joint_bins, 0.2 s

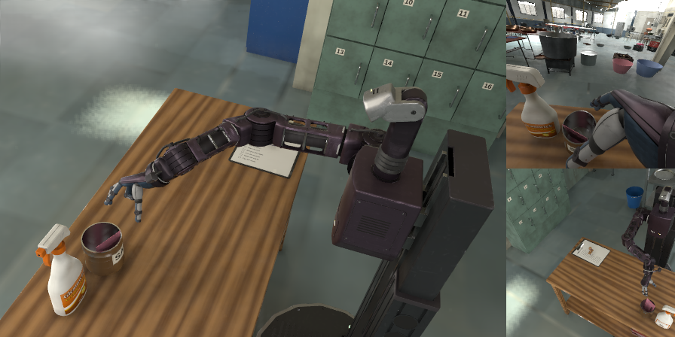R joints 88 2 -84 67 52 -64 101, 634 154 981, 12 53 -84, 95 -30 -5, 81, tips 13 -10 103, 20 89 105, 6 90 105, -8 34 56, -18 33 50. Torso joints 602. Camera 200 875 1901, 13 -73 -68, -96 -27 11

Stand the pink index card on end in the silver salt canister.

130 133 130 139 128 122 132 255 128 128 128 128 128 128 128 128 128 128 128 128 128 128 128 128
